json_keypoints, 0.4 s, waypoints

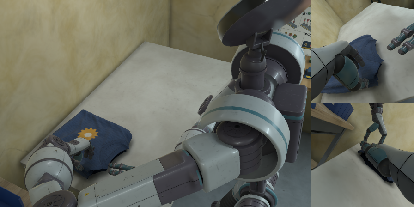R 402 123 831, 43 -4 -90, 90 12 42, 35, tips 72 128 92, 37 177 120, 6 189 126. L 629 150 902, 2 -7 -100, -5 100 -7, 43, tips 21 -26 153, 30 -90 154, 6 -90 154. Base. Camera -29 789 1989, 33 -68 -66, -90 -43 -1
{"right": {"points": [349.8, 127.1, 939.5, 376.9, 119.4, 819.6, 426.3, 126.0, 843.0], "thumb": [72.3, 127.9, 91.6], "index": [37.4, 177.2, 119.7], "middle": [5.9, 189.5, 126.2]}, "left": {"points": [627.1, 158.9, 1021.6, 627.4, 181.9, 899.6, 630.7, 118.8, 904.2], "thumb": [21.0, -26.0, 152.9], "index": [29.9, -89.7, 154.2], "middle": [5.8, -89.9, 154.1]}, "base": [0.0, 0.0, 0.000]}

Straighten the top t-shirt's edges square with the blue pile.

{"right": {"points": [349.0, 130.5, 935.3, 376.5, 123.0, 815.6, 425.4, 129.3, 838.9], "thumb": [72.3, 127.8, 91.7], "index": [37.3, 177.3, 119.6]}, "left": {"points": [629.1, 157.9, 984.4, 629.9, 181.1, 862.4, 632.1, 117.6, 867.0], "thumb": [21.1, -25.7, 152.9], "index": [29.9, -89.8, 154.2], "middle": [5.8, -90.0, 154.1]}}
